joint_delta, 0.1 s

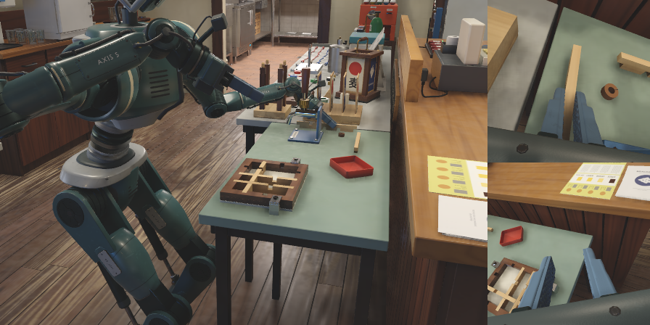R joints 146 87 -119 138 87 -53 -152, 417 -234 328, 74 42 -52, 50 -87 1, 36. L joints 6 43 27 75 -113 59 -33, 503 600 24, 79 -5 -61, 1 -100 10, 11. Torso joints 350. Base. Camera 654 -1129 552, -26 89 -37, 96 28 0

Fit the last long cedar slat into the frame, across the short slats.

L502505500503500504505489
